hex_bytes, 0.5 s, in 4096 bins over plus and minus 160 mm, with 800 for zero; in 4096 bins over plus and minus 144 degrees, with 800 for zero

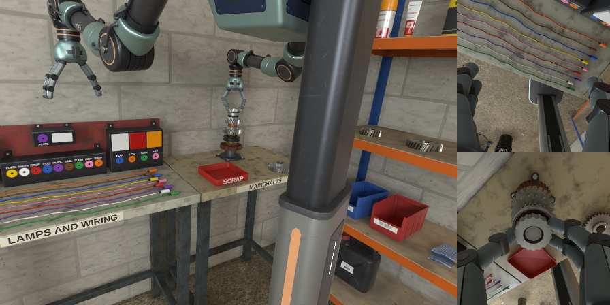R 37 197 1355, 1 100 0, 100 -1 -6, 36, tips 0 -29 145, 12 25 146, -12 25 146. L -464 110 866, 0 100 0, 60 0 80, 126, tips 0 75 145, 12 -74 147, -12 -74 147. Base. Camera 449, 2 30 95, 100 -6 0

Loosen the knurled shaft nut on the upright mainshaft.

7FC8097FB8038064ADD54800800800800800800800800800800800800800800800000800800800800800800800800800800800800
